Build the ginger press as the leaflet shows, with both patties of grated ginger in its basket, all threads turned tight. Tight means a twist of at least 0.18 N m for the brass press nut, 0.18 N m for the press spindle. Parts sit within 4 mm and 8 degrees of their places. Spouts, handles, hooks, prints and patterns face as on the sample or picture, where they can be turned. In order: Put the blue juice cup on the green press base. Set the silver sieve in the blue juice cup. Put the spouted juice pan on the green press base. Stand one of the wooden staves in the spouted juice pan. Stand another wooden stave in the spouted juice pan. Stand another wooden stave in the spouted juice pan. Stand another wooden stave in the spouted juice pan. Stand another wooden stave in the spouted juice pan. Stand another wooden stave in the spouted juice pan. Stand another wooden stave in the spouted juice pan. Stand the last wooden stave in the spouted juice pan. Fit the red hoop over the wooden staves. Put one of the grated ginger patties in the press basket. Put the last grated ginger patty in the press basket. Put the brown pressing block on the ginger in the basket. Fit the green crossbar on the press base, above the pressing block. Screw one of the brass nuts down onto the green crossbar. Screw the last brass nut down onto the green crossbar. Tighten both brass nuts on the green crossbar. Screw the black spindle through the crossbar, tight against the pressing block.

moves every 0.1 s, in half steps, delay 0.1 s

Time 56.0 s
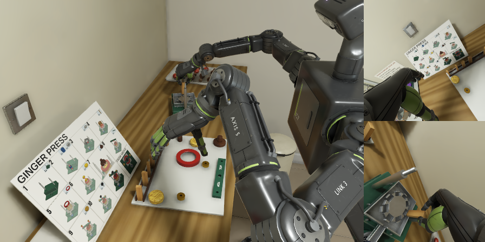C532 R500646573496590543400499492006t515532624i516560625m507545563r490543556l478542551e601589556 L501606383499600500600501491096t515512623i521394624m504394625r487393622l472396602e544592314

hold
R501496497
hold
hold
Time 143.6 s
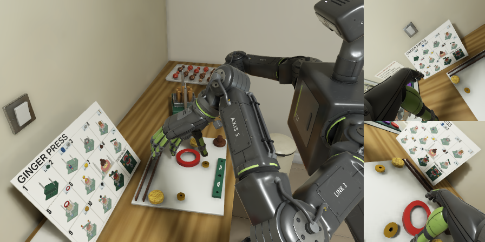C532 R507669462500600499402500482096t515484622i521609622m504610624r488610620l472608600e561606537 L501606383499600500600501491096t515512623i521394624m504394625r487393622l472396602e544592314

hold
R503498501
R504498503
hold
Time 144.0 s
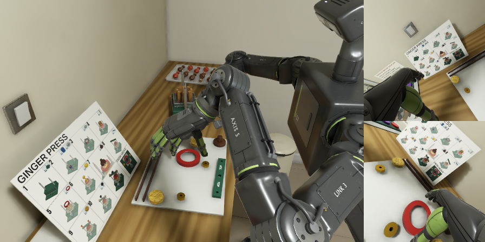C532 R507669462500600499402500481096t515484622i521609622m504610624r488610620l472608600e561606537 L501606383499600500600501491096t515512623i521394624m504394625r487393622l472396602e544592314

hold
R501500502
hold
hold
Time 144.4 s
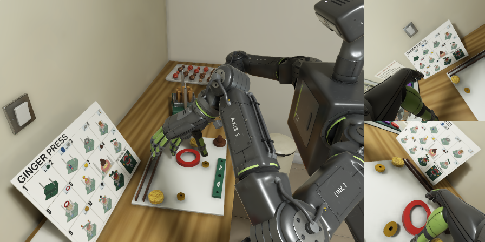C532 R507670462500600499402500481096t515484622i521609622m504610624r488610620l472608600e561607537 L501606383499600500600501491096t515512623i521394624m504394625r487393622l472396602e544592314

R502504499
R502512499
R502522499
R500530500t500504501i500496502m500495501r500496502l500496503
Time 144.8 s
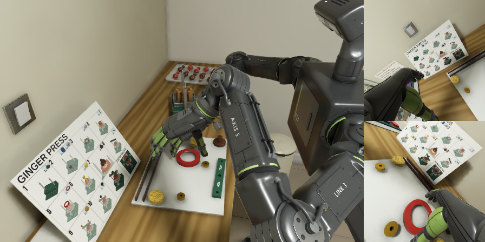C532 R507672462500600499402499481096t515484622i521609622m504610624r488610620l472608600e561608537 L501606383499600500600501491096t515512623i521394624m504394625r487393622l472396602e544592315

R501526502t500505501i500499500m500498500
R503516501501500502500t500509503i500497501m500497501l500497502
R503508501t500501500i500501500m500501500
Rt500504501i500498501m500499500
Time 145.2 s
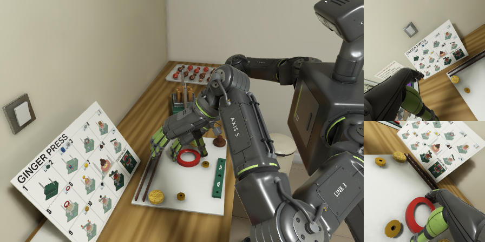C532 R506677462499600499402499482096t515491624i521607623m504607624r488606622l472604602e561611536 L501606383499600500600501491096t515512623i521394624m504394625r487393622l472396602e544592315

Rt500508502i500495502m500498501
Rt500499501i500496502m500496501r500496500l500497502
Rt500498500
R502498499i500503499m500494500r500496500l500497502
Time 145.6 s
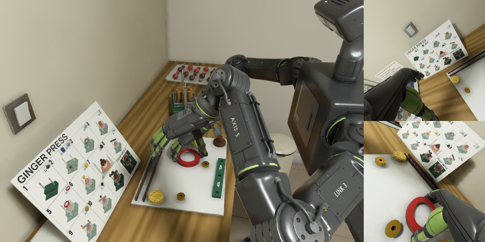C532 R506677462499600499402499482096t515491624i521605625m504604625r488603622l472602604e561611536 L501606383499600500600501491096t515512623i521394624m504394625r487393622l472396602e544592315

Rm500495500r500496500l500497502
Rm500495500r500496500l500496502
Rt500505501i500499500m500499500l500499501
Rt500511503i500495502m500498501r500499500
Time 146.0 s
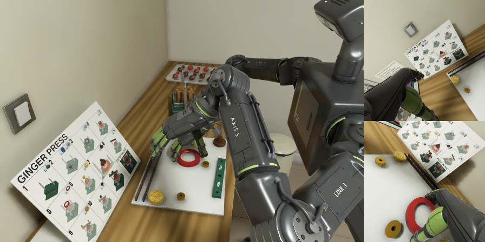C532 R506677462499600499402499482096t515491624i521607624m504601625r488599622l472598606e561611536 L501606383499600500600501491096t515512623i521394624m504394625r487393622l472396602e544592315

Rt500516503i500493502m500497500
Rt500515503i500493502m500495501
Rm500492501
Rt500513501i499493502m500490500r500499500l500501500
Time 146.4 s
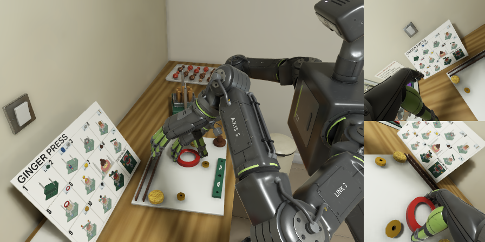C532 R506677462499600499402499482094t515495625i521604625m504603625r488599622l472598606e561611536 L501606383499600500600501491096t515512623i521394624m504394625r487393622l472396602e544592315

hold
hold
R503488501
R501476502t499514502m501493501
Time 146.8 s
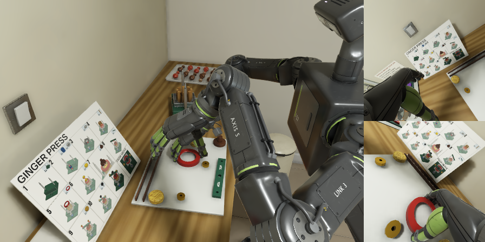C532 R507676462499600499402499482092t515495624i521603625m503601625r488598622l472598605e561611536 L501606383499600500600501491096t515512623i521394624m504394625r487393622l472396602e544592315

R497458513e504474507
R495444525e511458517
R491428545e525450528
R491420563e544454538
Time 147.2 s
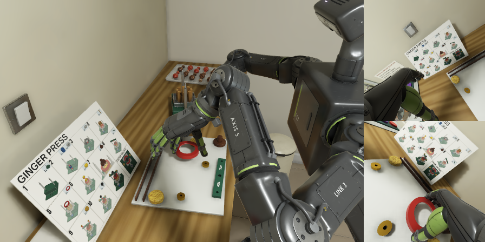C532 R505665468499600499402499482093t515495625i521603625m504602625r488598622l472598605e565603541 L501606383499600500600501491096t515512623i521394624m504394625r487393622l472396602e544592314

R492414578
R495414588
R496418594
R498422598
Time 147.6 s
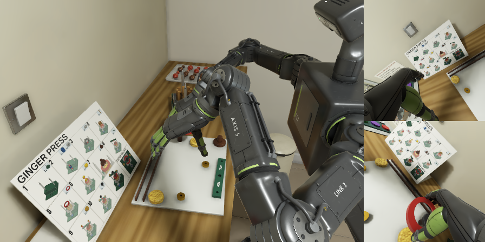C532 R503647487499600499402499481093t515495625i521603625m504602625r488598622l472598605e579594549 L501606383499600500600501491096t515512623i521394624m504394625r487393622l472396602e544592314

R500428601
R502434605
R504440606
R504444610
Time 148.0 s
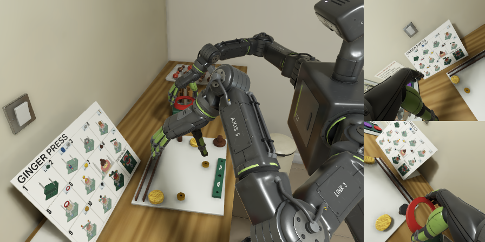C532 R503633510499600499402499482093t515495625i521603625m504602625r488598622l472598605e593592554 L501606383499600500600501491096t515512623i521394624m504394625r487393622l472396602e544592314

R506450614
R506456614
R507464615502498499500e523492502
R506474618
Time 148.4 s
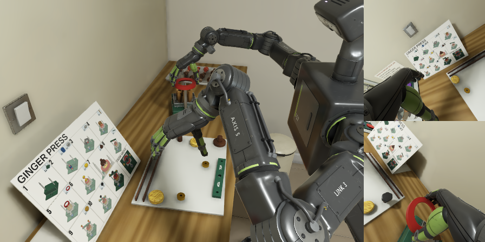C532 R504624535500600499402499481093t515495625i521603625m504602625r488598622l472598605e600591556 L501606383499600500600501491096t515512623i521394624m504394625r487393622l472396602e544592315

R502492614
R499514604
R496540581
R497562555
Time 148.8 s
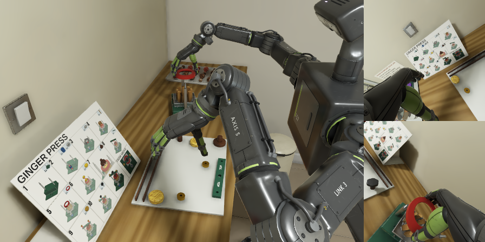C532 R503627558500600499402500481093t515495625i521603625m504602625r488598622l472598605e600592556 L501606383499600500600501491096t515512623i521394624m504394625r487393622l472396602e544592315

R498570532
R498564514
R499546503
R501528497
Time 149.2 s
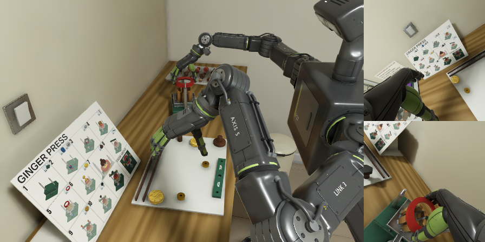C532 R502641563500600499402500481093t515495625i521603625m504602625r488598622l472598605e600595556 L501606383499600500600501491096t515512623i521394624m504394625r487393622l472396602e544592314

R501508497
hold
R503496496
R503496496
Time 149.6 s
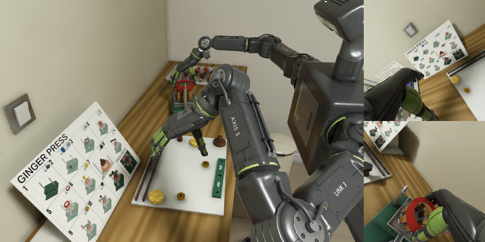C532 R502643563500600499402500481093t515495625i521603625m504602625r488598622l472598605e600595556 L501606383499600500600501491096t515512623i521394624m504394625r487393622l472396602e544592314

hold
R500504496499500503500
R499510494497500504500
R502512495
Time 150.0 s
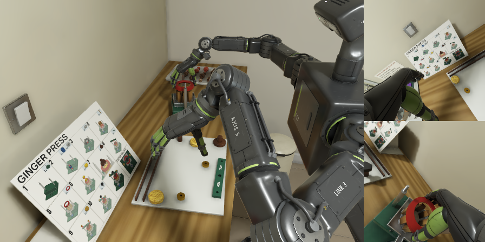C532 R502644562498600498402498481093t515495625i521603625m504602625r488598622l472598605e600595556 L501606383499600500600501491096t515512623i521394624m504394625r487393622l472396602e544592314

R504508498
R504510498
R501510497
R501510497
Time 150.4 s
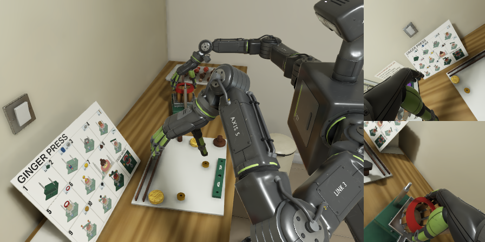C532 R502647562498600498402498481093t515495625i521603625m504602625r488598622l472598605e600596556 L501606383499600500600501491096t515512623i521394624m504394625r487393622l472396602e544592314

R503510496
hold
hold
hold
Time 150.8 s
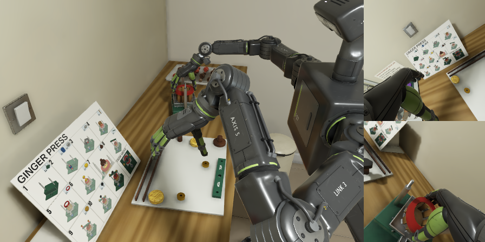C532 R502649562498600498402498481093t515495625i521603625m504602625r488598622l472598605e600596556 L501606383499600500600501491096t515512623i521394624m504394625r487393622l472396602e544592314

hold
hold
R500494496
hold
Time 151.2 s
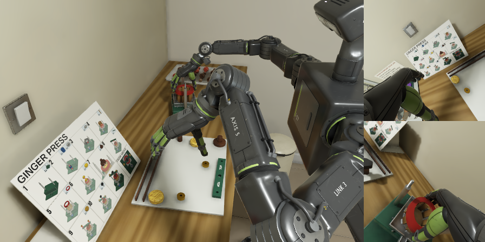C532 R502649562498600498402498481093t515495625i521603625m504602625r488598622l472598605e600596556 L501606383499600500600501491096t515512623i521394624m504394625r487393622l472396602e544592314

hold
hold
R502496499
R503496501
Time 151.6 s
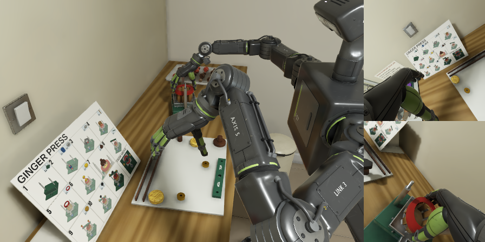C532 R502649562498600498402498481093t515495625i521603625m504602625r488598622l472598605e600596556 L501606383499600500600501491096t515512623i521394624m504394625r487393622l472396602e544592314

hold
Rt499509502i500496502m501494501
Rt500503500i500499500m500498500
Rt500499500i500501500m500501500r500501500l500501500
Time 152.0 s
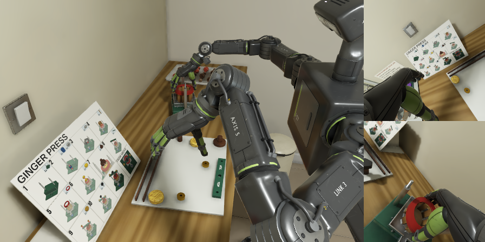C532 R502649562498600498402498481094t514494624i521604625m504602626r488598622l472598605e600596556 L501606383499600500600501491096t515512623i521394624m504394625r487393622l472396602e544592314

Rt500498500i500503499m500504500r500504500l500503499
Rt500497499i500506498m500506499r500506500l500504498
Rt501493498i500507497m500506499r500509499l500504497
Rt501494498i500502499m500503499l500505497
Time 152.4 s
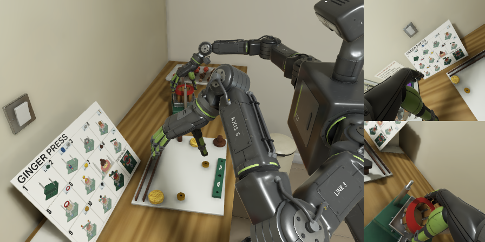C532 R502649562498600498402498481096t514490623i521608623m504607625r488604622l472602603e600596556 L501606383499600500600501491096t515512623i521394624m504394625r487393622l472396602e544592314

Rt501496499
hold
Ri500502499
hold
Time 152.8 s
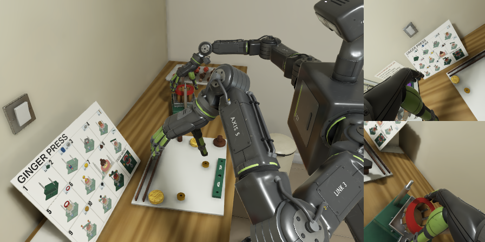C532 R502649562498600498402498481096t515486622i521605625m504608624r488608621l472604602e600596556 L501606383499600500600501491096t515512623i521394624m504394625r487393622l472396602e544592315

R502494499
R502490499
R503482496
R503476496
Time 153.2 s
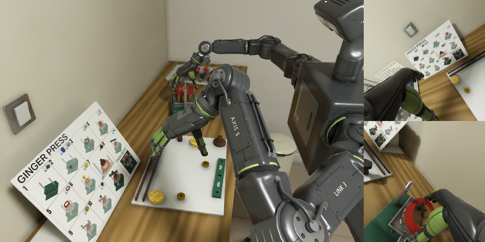C532 R502647562498600498402498481096t515486622i521603625m504608624r488608621l472604602e600596556 L501606383499600500600501491096t515512623i521394624m504394625r487393622l472396602e544592315

R501478497
R502486499
R502492499
hold
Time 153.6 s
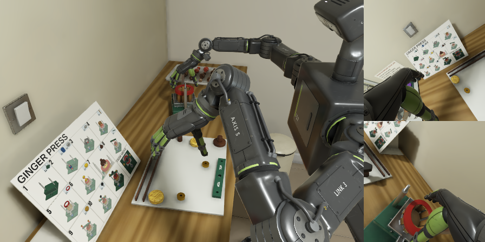C532 R502644563498600498402498481096t515486622i521603625m504608624r488608621l472604602e600595556 L501606383499600500600501491096t515512623i521394624m504394625r487393622l472396602e544592315

hold
hold
Rm500499500
Ri499504499m500485500r500492501
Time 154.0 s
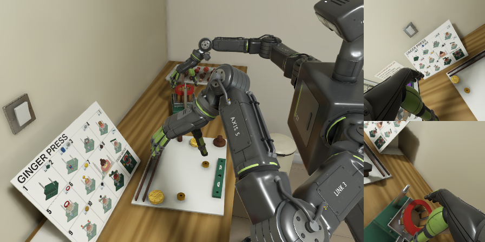C532 R502644563498600498402498481096t515486622i521603625m504608624r488608621l472604602e600595556 L501606383499600500600501491096t515512623i521394624m504394625r487393622l472396602e544592315

Rt500501501i497503499m500452486r500462497l501481506
Ri495502499m502440463r501436472l505449497
Rt500502501m502455454r502444451l507436471
Ri497499500m502481467r502470450l505456453
